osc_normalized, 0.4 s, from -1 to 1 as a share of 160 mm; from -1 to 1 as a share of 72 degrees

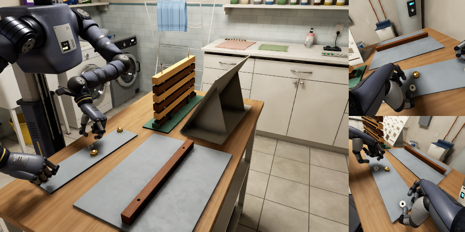R 274 -511 36, -9 38 -92, 97 23 0, 18, tips 17 24 106, 17 71 108, 6 43 74, -10 40 66, -22 39 59. L 332 -301 43, -8 -38 -92, -98 22 0, 19, tips 17 -23 106, 17 -70 108, 6 -44 74, -10 -40 66, -21 -39 60. Base. Camera 784 -1033 550, -15 88 -46, 99 17 -1

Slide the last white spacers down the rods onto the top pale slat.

[-0.013, 0.050, -0.163, 0.000, 0.000, 0.000, 0.61, 0.000, 0.000, 0.000, 0.000, 0.000, 0.000, 0.000, 0.000, 0.000, 0.000, 0.000, 0.000, 0.000, 0.000, 0.000, -0.012, -0.079, -0.203, 0.001, 0.002, -0.121, 0.60, 0.000, 0.000, 0.000, 0.000, 0.000, 0.000, 0.000, 0.000, 0.000, 0.000, 0.000, 0.000, 0.000, 0.000, 0.000, 0.000, 0.000, 0.000]
